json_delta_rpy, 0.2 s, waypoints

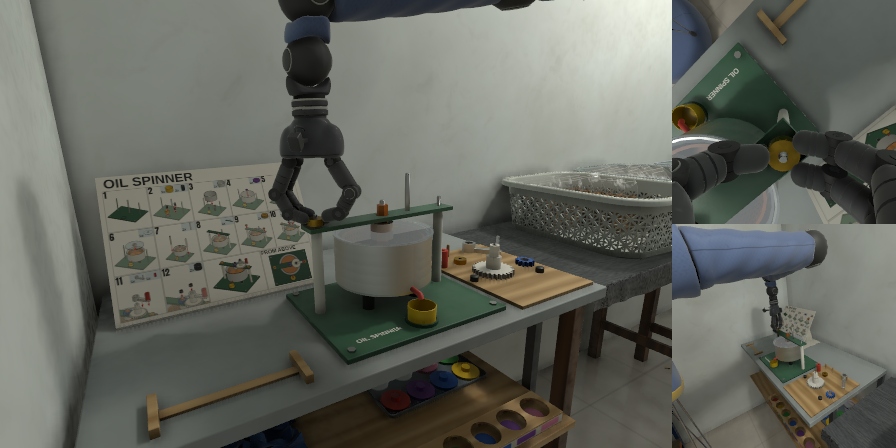R 818 36 187, 0 0 -100, 92 38 0, 18, tips 0 -24 158, 15 17 161, -15 17 161. Base. Camera 348 505 353, 65 -72 -25, -75 -66 -4

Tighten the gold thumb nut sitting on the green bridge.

{"arm": {"position": {"x": 0.0, "y": -0.4, "z": 1.5}, "rotation": {"roll": 0.1, "pitch": 0.1, "yaw": 4.5}, "grip": 0.17, "thumb": {"thumb_x": 0.0, "thumb_y": -4.0, "thumb_z": 0.0}, "index": {"index_x": 0.0, "index_y": 5.0, "index_z": 0.0}, "middle": {"middle_x": 0.0, "middle_y": 5.0, "middle_z": 0.0}}}
